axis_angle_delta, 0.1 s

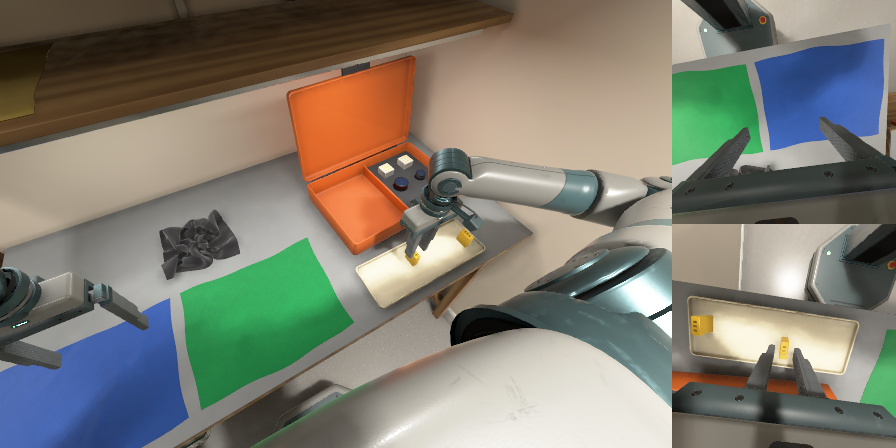R 368 -402 868, 0 0 -100, -2 100 0, 34. L 439 269 959, 0 0 -100, 0 100 0, 128. Base. Head -28 52. Camera 120 -36 1474, 54 -29 -79, -47 -88 0

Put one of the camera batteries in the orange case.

right position: 0.0 0.0 -2.0; rotation: 0.67 0.47 0.58 0.1
left position: 0.0 0.0 0.0
base: 0.0 0.0 0.0
